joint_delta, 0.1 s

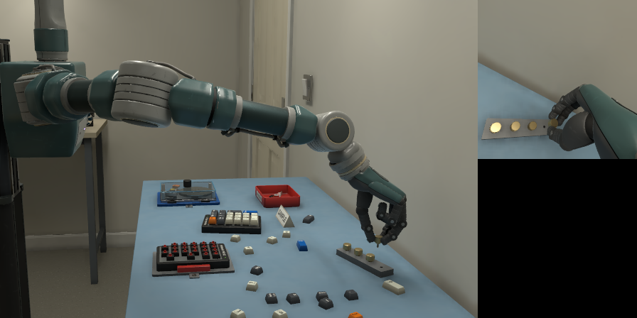R joints 100 54 -115 62 -89 42 -160, 696 -427 922, 0 0 -100, 99 -15 0, 8, tips 15 34 124, 24 58 126, 6 55 125, -10 43 56, -22 42 51. Torso joints 657. Base. Camera 297 -1285 1246, 15 97 -20, 99 -15 1

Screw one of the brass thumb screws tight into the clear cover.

R583532452629447529593492t501508497i499494498m500497499r500500500l500500500 T492 B500500500
